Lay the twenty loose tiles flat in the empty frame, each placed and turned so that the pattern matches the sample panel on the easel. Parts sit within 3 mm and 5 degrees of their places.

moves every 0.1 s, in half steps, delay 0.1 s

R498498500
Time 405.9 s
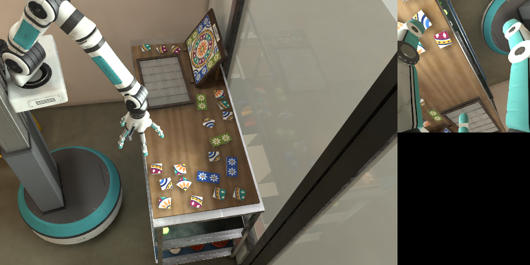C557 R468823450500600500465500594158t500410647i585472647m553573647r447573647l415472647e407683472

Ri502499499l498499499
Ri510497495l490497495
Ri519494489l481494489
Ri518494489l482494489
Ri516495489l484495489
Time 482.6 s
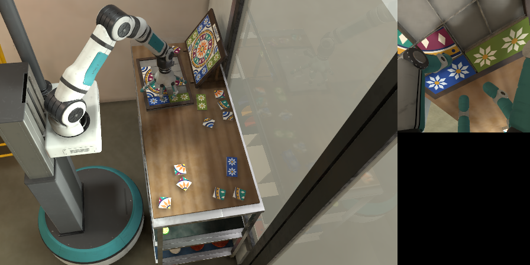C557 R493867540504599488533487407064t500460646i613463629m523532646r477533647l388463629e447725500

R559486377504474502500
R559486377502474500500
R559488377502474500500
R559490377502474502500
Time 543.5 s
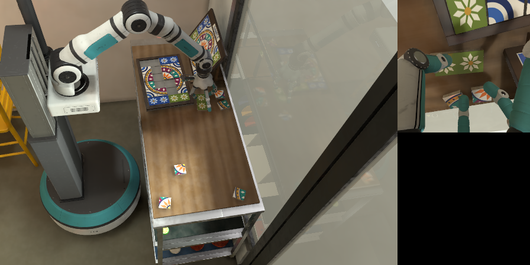C557 R543867542504600504581494558065t500460647i613463629m524532646r476532647l387463629e467739519

R597512481496522504500
R584514496496524502500
R569518507498524502500
R547520511498518502500
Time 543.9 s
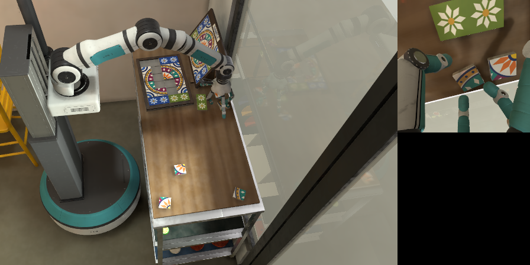C557 R562870539501600501590499544065t500460647i613463629m524532646r476532647l387463629e476759519

R527518506498510500500
R510512503500504498500
hold
hold
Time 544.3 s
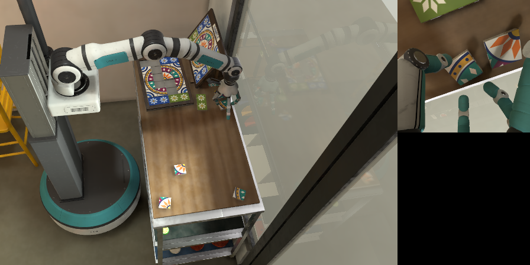C557 R568874540500600500592500538065t500460647i613463629m524532646r476532647l387463629e478767520

hold
R498516498
R498532500t500502500m499499500r501498500
R498534500t500505500m497496500r503496500
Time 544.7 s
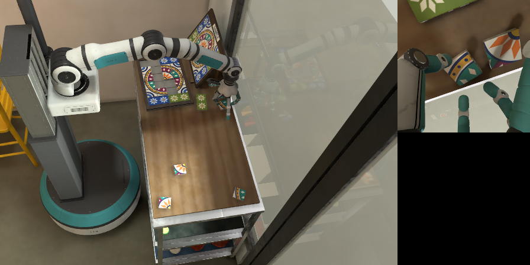C557 R568876540500600500592500538064t500460647i613463629m524532646r476532647l387463629e478769520

R500520500t500505500
Rt500505500m497496500r503496500
R498500498t500502499m499499499r501499499
Rt500504498i496501504m498498499r502497499l503501503
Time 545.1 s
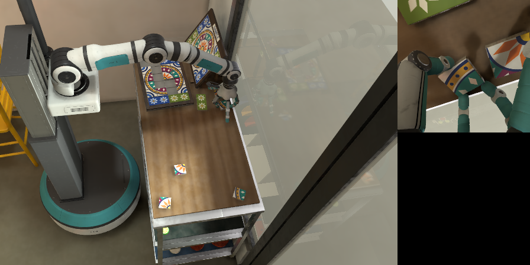C557 R568880541500600500592500538056t500465647i613463629m521529647r479529647l387463629e479772520

Ri494502505m499498499l505502505
R498494496t500504499i494502505m498497499l506502505
R498478496i495502504r502497499
R498460496i494502505
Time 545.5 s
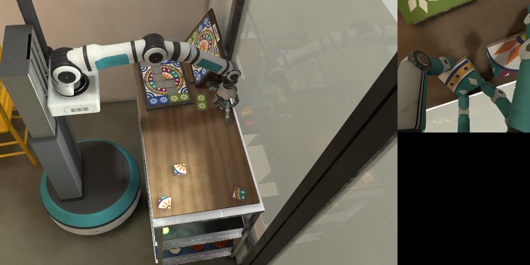C557 R568880540500600500592500538055t500465646i607465634m521529646r479529647l393465634e478770520

R488450495500494500500i494502504l504501503
R473450494500484502500l505502504
R451458490498468504500
R429468487496452504500
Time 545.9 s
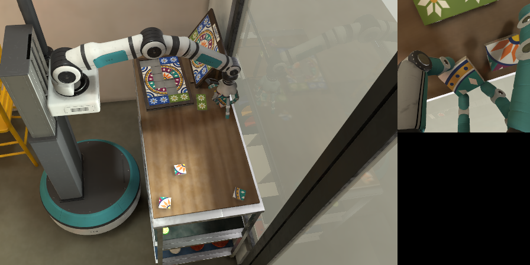C557 R565871540500600500590500543054t500465646i601467639m521529646r479529647l396466637e477762520

R405478491496438504500i499500501m499497500
R388486500496432506500
R381492521494430506500
R381496541492432507500
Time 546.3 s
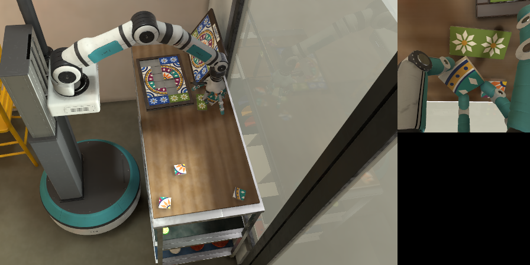C557 R543867539497600496560505580054t500465646i600467639m521529647r480529647l399468639e466738522

R381500551490436505500
R382502553492436505500
R383506551492436503500
R387510548492438503500
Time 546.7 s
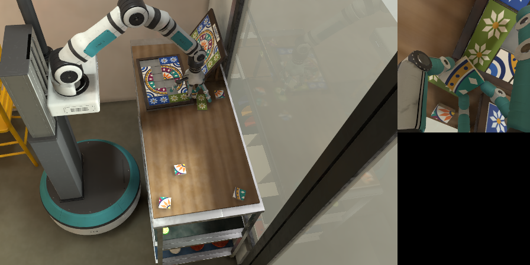C557 R518867549499599489514511598054t500465646i599467640m521529647r480529647l399468639e455728530

R405516541494448500500
R426520531496458500500
R453518517498474500500
R475512508498488500500m499497499r501496499
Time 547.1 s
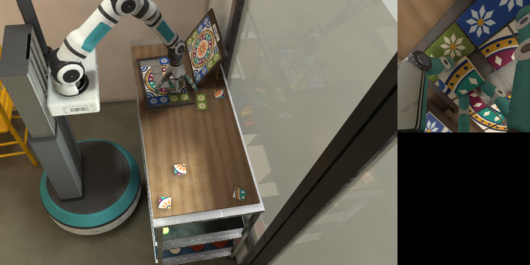C557 R501871557503599485481516597054t500465646i599467640m521529647r480529647l399468639e449725536

R490506501500496502500
hold
hold
R498498498500500500500
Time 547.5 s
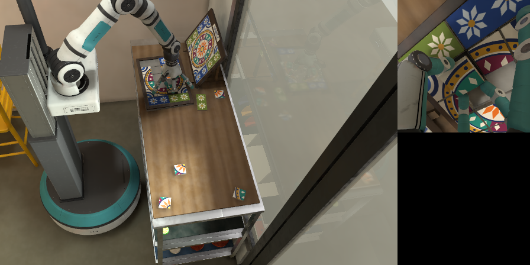C557 R498873558504599485475516596054t500465647i599467640m521528647r479528646l399468639e449725537

hold
R498506498
R500516498500500502500t500503499r501497499
R500516498t500501500m500499500r500499500
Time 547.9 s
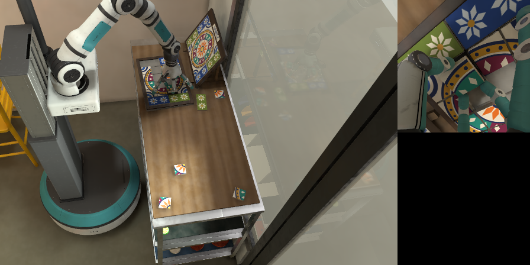C557 R498875558503599484475516596054t500465647i599467640m521528647r479528646l399468639e450727538

R500510498t500499500m500501500r500501500
R498504498m501501500r499501500
Rt500499500m501501500r499501500
Rm502502500r498502500
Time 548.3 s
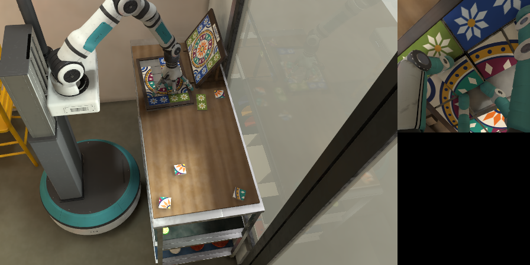C557 R498876558503599484475516596056t500463647i599467640m520529646r480529646l399468639e451728538

Rt500497499m503504500r497504500
Rm504505500r496504500
Rt500498500m505505501r496504501
Rr496504501
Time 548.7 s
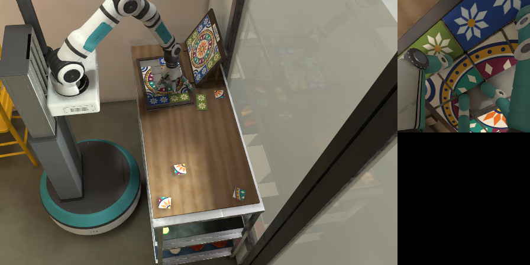C557 R498876558503599484475516596060t500461646i599467640m521530645r478531646l399468639e451728538

Rm505505502r496504501
Rm506505502
R500488498r495504501
R502474498500502500500m506505502
R513466491502510498500m503502501
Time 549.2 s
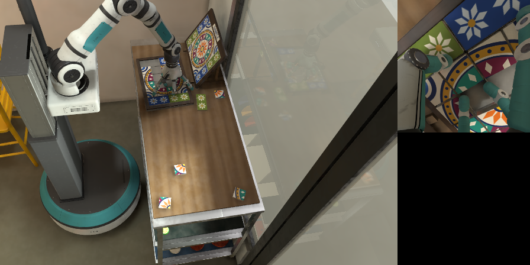C557 R498874558503599484475516596067t500461647i599467640m526535647r476534646l399468639e450726538

R533466484504518496500m498499500
R562470471508530493500m497497499r495500501
R587478462511544491500r492501502
R605486452511554487500r487506504
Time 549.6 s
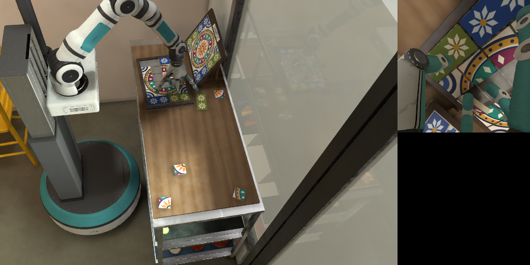C557 R510867553504599489496511599064t500461647i599467640m524533647r478532646l399468639e452725531

R606494446509560485500i505498497r496501501l496498497
R606492446507562483500i509497493r500498500l492497494
R604492446507562483500i510497492r502497499l491497493
R604494446505560484500i504499496l493498494
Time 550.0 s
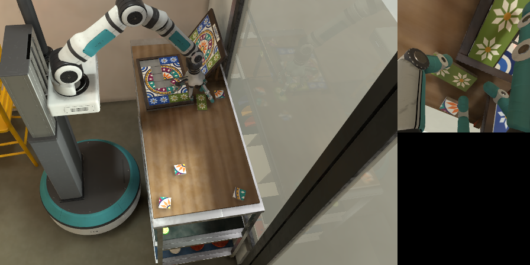C557 R533866543510599492541503591065t500461647i606465635m524532647r475533647l392465634e460731524

R605496450503560484500t500499500l496499496
R604494472499564482500l497499497
R600492497497564480500l497499497
R582490520497556482500
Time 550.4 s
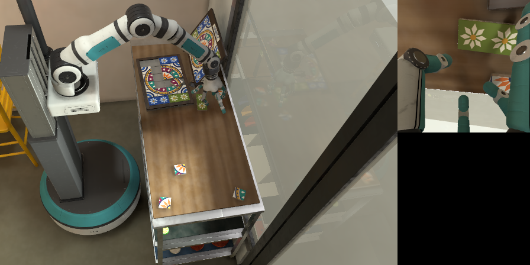C557 R556866536517598486578496563065t500460647i605466636m524532647r476532646l390465632e468742523

R560488532497544484500
R536490527497530488500l497499497
R517494515497516492500
R506496506
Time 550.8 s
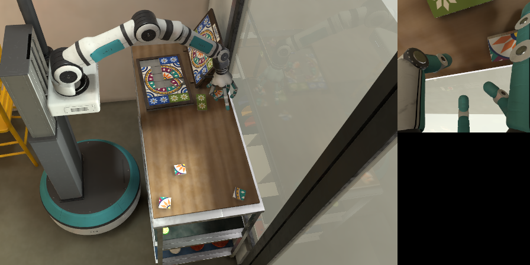C557 R565864542520596479590490542065t500460647i605466636m524532647r476532646l389464631e470749527

R500498500500502500500l497499497
hold
hold
R508500497500506498500
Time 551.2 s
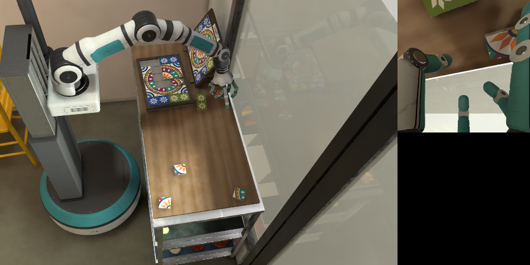C557 R565864542520596479590490542065t500460647i605466636m524532647r476532646l389464631e471750527

R516504497500514498500
R528512494500524500500
R536520493500532500500
R532530494500528500500
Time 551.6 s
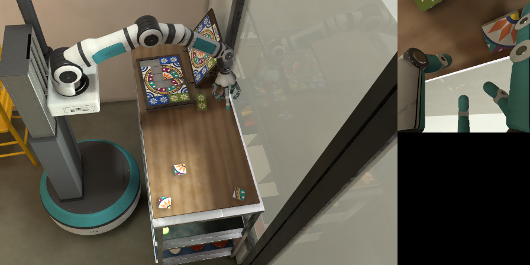C557 R570866542517596476595490529065t500460647i605466636m524532647r476532646l388464630e473756528

R520536497500520500500
R508532497
R500524498
R498516498
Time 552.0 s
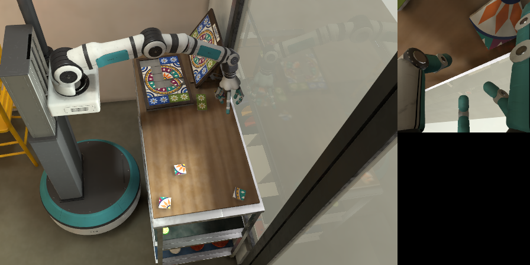C557 R574874541514596474598490517065t500460647i605466636m524532647r476532646l388464630e476772528

R498512496i506498495
R499506488i506498495
R500500476i506498495
R504498468i504498496
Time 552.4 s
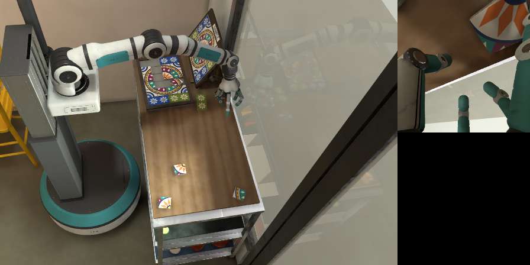C557 R574876539514596474598490517065t500460647i611464631m524532647r476532646l388464630e477772527

R503498462i503499497
R503498460i502499498
R503496462i500500499
R502496470
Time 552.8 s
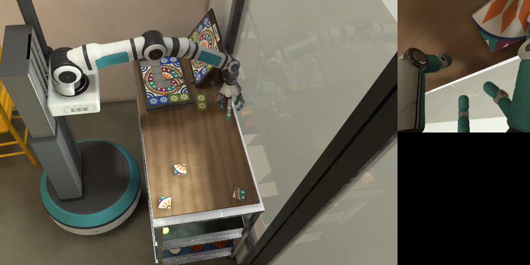C557 R575876532514596474598490518065t500460647i613463629m524532647r476532646l388464630e478771524

R500494478
R499486490
R496474500i500500501
R491468511504502502500i499500502
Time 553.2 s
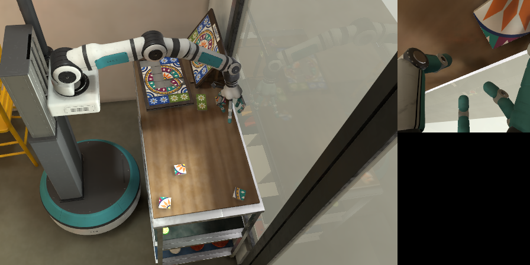C557 R576873529514596474598490518065t500460647i613463628m524532647r476532646l388464630e477768523

R486468521510502505500i500500501
R473478538519502511500
R462490555527502514500
R458506561529502516500
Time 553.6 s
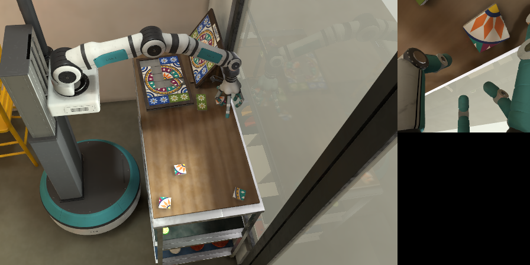C557 R570869538508599486599494515065t500460647i612464630m524532647r476532646l388464630e476763523

R464518553527500514500
R474522534519500509500
R487516515508500505500
R494508504
